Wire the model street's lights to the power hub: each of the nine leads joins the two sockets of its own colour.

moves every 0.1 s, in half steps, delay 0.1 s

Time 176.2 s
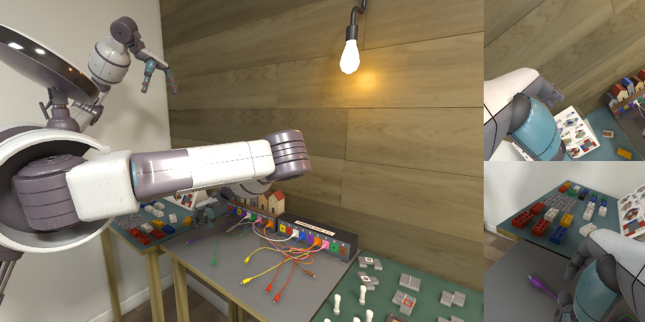C513 R450633495482596480427500568007t524538633i526578636m508554593e524529401 L408480527501600501432501427119t521514652i530370654m506370654e312502545

R489504491500524500500
hold
hold
R501502499
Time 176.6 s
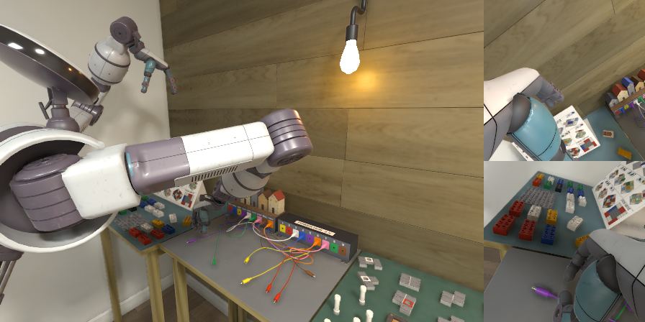C513 R447633493478596484442501582007t524538633i526578636m508554593e524520400 L408480527501600501432501427119t521514652i530370654m506370654e313502545

hold
hold
R488514490497500506500
R477528481494500511500
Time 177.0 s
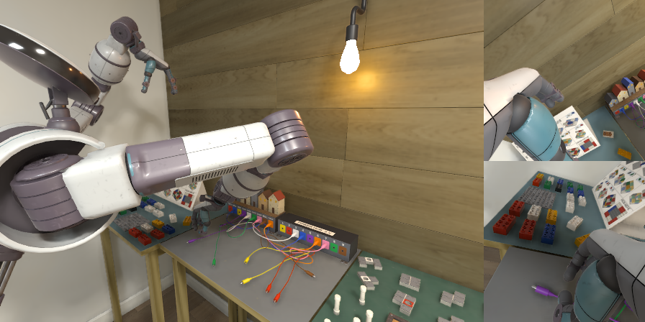C513 R448633492478596484442500582007t524538633i526578636m508554593e524520400 L408480527501600501432501427119t521514652i530370654m506370654e313502545

R477540478495500510500
R484540485497500506500
R489532491
R494522497
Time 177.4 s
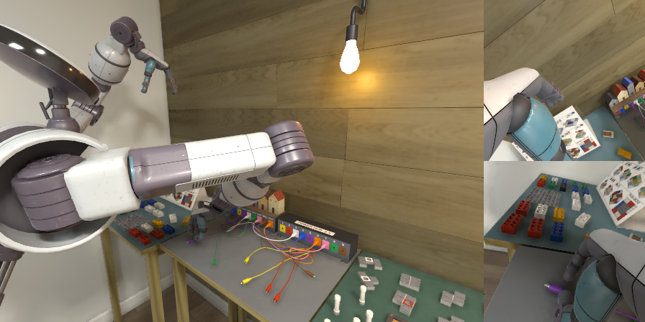C513 R443640489473594481442500582007t524538633i526578636m508554593e525527399 L408480527501600501432501427119t521514652i530370654m506370654e313502545

R500508500
hold
hold
hold
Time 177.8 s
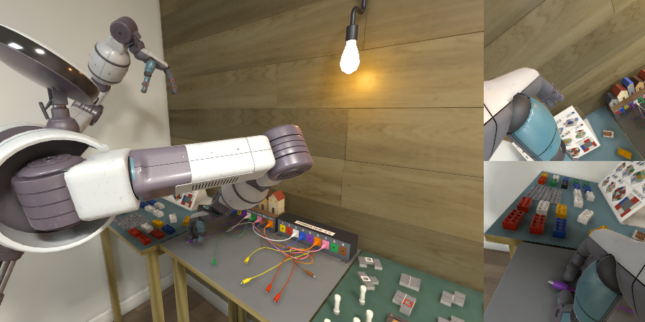C513 R443643488472594481442500582007t524539633i526578635m508554593e525529400 L408480527501600501432501427119t521514652i530370654m506370654e313502545

Rt500503501i500496500
Rt500504501i500495500
Ri501495500
Rt500503500i501495500
Ri501495500
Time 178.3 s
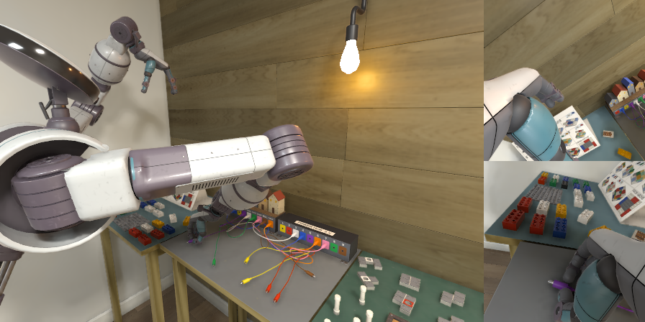C513 R443643488472594481442500582001t525542633i527573635m508554593e525529400 L408480527501600501432501427119t521514652i530370654m506370654e313502545

Rt499503500i500495500
Rt500499500i500499499
Rt500502499i500497498m500500498
R500504500t500504498i501495497m501499496
